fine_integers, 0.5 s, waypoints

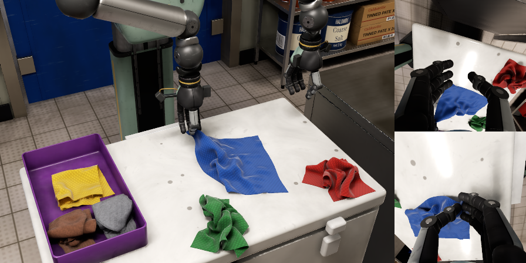R 453 -53 929, 8 -1 -100, -98 21 -8, 0, tips 0 -6 142, 23 6 144, 0 11 146, -23 5 145. L 501 292 992, 0 1 -100, 99 17 0, 28, tips 0 24 145, 23 -22 146, 0 -22 146, -23 -22 147. Base. Camera 1491 -527 1780, -72 34 -60, 43 90 0
45316,-5340,92892,-19437,23941,-935,0,0,-616,14243,2303,563,14431,0,1050,14629,-2303,541,14463,50090,29245,99217,-20220,-23955,-84,2819,0,2388,14493,2303,-2202,14645,0,-2201,14650,-2303,-2183,14672,0,0,0

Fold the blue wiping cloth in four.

43407,-8418,92892,-20725,22666,-1100,0,0,-156,14038,2303,463,14431,0,426,14409,-2303,595,14461,50090,29245,99217,-20222,-23952,-193,2693,0,2402,14487,2303,-2257,14656,0,-2152,14655,-2303,-2105,14676,-76,1,2
